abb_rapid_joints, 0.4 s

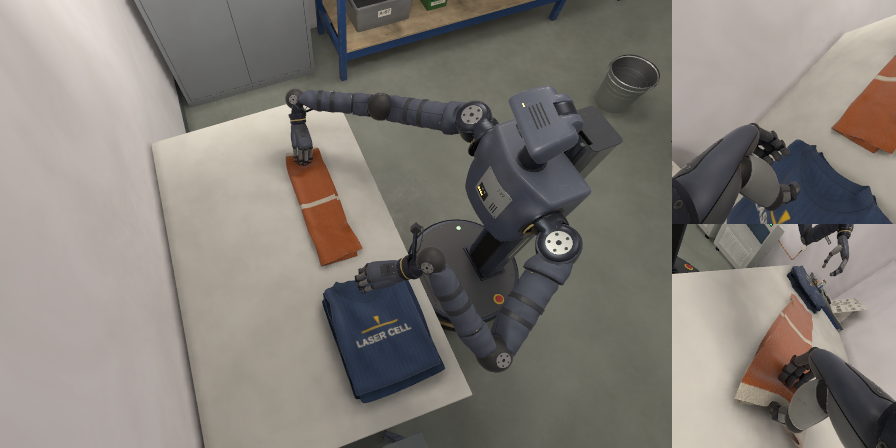R joints 63 49 -34 29 96 -100 -117, 571 -500 817, 21 11 -97, 1 99 11, 33, tips 15 25 124, 21 72 125, 4 73 125, -13 74 122, -28 76 110. L joints 65 35 -49 119 46 -90 45, 543 96 982, 17 -6 -98, -93 31 -18, 39, tips 15 -20 124, 21 -74 125, 4 -74 125, -13 -74 122, -28 -77 109. Torso joints 600. Base. Camera 731 415 2113, -12 -42 -90, -94 35 -4
T_ROB_R: MoveAbsJ [62.7,48.6,-34.5,29.0,96.0,-99.8,-117.4], vmax, fine, tool0;
T_ROB_R: g_MoveTo 32.6;
T_ROB_R: Set_thumb [15.0,24.8,123.8];
T_ROB_R: Set_index [20.8,72.0,125.2];
T_ROB_R: Set_middle [3.8,72.7,125.4];
T_ROB_R: Set_ring [-12.6,73.7,121.6];
T_ROB_R: Set_little [-27.7,75.6,109.5];
T_ROB_L: MoveAbsJ [64.6,35.5,-48.7,119.2,45.7,-90.0,44.7], vmax, fine, tool0;
T_ROB_L: g_MoveTo 39.3;
T_ROB_L: Set_thumb [14.6,-19.9,124.4];
T_ROB_L: Set_index [20.8,-74.2,125.5];
T_ROB_L: Set_middle [3.6,-74.3,125.3];
T_ROB_L: Set_ring [-12.6,-74.4,121.9];
T_ROB_L: Set_little [-27.8,-76.9,109.4];
Set_torso [600.1];
Set_base [0.0,0.0,0.0];

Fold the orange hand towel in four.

T_ROB_R: MoveAbsJ [61.8,48.6,-34.2,30.2,96.2,-99.2,-116.7], vmax, fine, tool0;
T_ROB_R: g_MoveTo 26.4;
T_ROB_R: Set_thumb [15.6,30.6,123.1];
T_ROB_R: Set_index [21.2,67.3,124.8];
T_ROB_R: Set_middle [3.9,69.6,124.9];
T_ROB_R: Set_ring [-12.6,66.1,121.6];
T_ROB_R: Set_little [-27.8,68.1,109.5];
T_ROB_L: MoveAbsJ [64.7,35.3,-48.8,119.0,45.6,-90.0,44.6], vmax, fine, tool0;
T_ROB_L: g_MoveTo 39.5;
T_ROB_L: Set_thumb [14.7,-20.1,124.4];
T_ROB_L: Set_index [20.8,-73.5,125.4];
T_ROB_L: Set_middle [3.6,-74.4,125.3];
T_ROB_L: Set_ring [-12.6,-73.7,121.9];
T_ROB_L: Set_little [-27.8,-76.7,109.4];
Set_base [0.1,0.0,0.0];
